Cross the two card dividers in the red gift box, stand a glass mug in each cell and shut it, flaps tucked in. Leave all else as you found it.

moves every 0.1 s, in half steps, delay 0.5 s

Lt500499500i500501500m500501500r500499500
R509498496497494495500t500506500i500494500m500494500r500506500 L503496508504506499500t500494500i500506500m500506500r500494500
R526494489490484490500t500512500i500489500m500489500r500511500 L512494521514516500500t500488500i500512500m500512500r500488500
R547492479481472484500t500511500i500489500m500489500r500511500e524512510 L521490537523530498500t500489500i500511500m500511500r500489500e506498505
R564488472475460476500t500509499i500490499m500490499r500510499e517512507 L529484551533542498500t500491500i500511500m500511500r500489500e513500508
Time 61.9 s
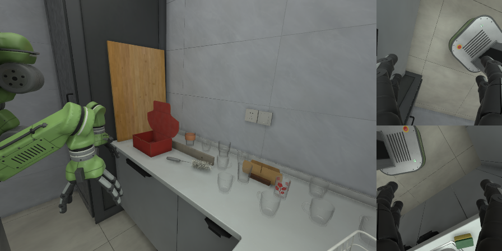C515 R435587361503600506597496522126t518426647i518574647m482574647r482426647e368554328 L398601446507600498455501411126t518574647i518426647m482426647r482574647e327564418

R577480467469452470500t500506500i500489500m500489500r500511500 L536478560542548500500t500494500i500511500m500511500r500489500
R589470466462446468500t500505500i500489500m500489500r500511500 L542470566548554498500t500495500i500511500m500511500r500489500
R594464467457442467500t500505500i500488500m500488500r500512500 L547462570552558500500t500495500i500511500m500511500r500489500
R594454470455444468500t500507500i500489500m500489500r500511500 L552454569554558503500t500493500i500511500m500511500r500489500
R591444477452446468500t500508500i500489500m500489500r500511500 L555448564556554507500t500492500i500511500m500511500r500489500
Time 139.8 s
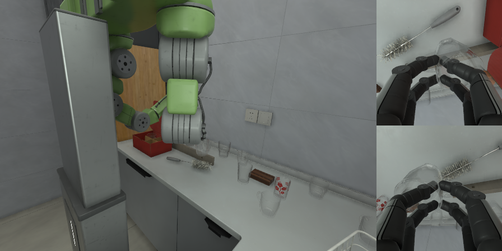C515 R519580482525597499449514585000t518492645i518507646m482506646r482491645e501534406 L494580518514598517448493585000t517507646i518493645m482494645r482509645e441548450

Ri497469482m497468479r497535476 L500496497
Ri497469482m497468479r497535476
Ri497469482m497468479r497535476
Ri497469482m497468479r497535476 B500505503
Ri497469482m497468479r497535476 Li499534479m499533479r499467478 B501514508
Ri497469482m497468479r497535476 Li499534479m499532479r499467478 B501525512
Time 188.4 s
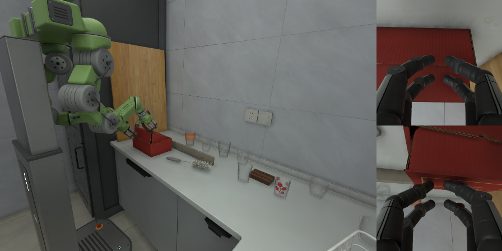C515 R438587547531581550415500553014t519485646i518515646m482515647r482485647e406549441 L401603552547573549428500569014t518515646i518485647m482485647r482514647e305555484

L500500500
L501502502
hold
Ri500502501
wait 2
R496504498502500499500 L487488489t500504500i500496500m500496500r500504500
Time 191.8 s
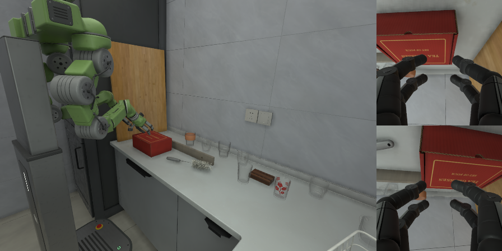C515 R433586534536574557416500554038t519473647i518527646m482526647r482474647e404549420 L396580558546579541433500574039t518528646i518472647m482472647r482528647e311551483

hold
hold
hold
hold
hold
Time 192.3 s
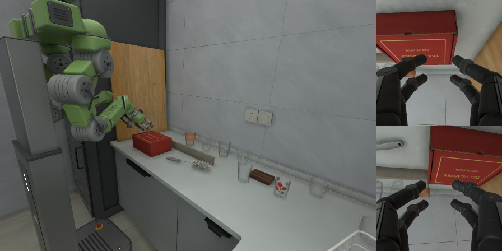C515 R433579527537574556417500555040t519472646i518528646m482528647r482472647e403550417 L396580558546579541433500574039t518528646i518472647m482472647r482528647e311551483

hold
hold
hold
hold
hold
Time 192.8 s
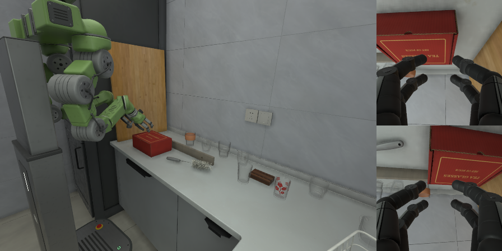C515 R433579527537574556417500555040t519472646i518528646m482528647r482472647e403550417 L396580558546579541433500574039t518528646i518472647m482472647r482528647e311551483

hold
hold
hold
hold
hold
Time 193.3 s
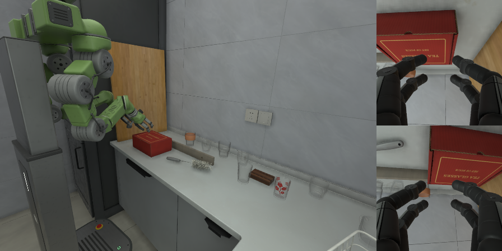C515 R433579527537574556417500555040t519472646i518528646m482528647r482472647e403550417 L396580558546579541433500574039t518528646i518472647m482472647r482528647e311551483

done
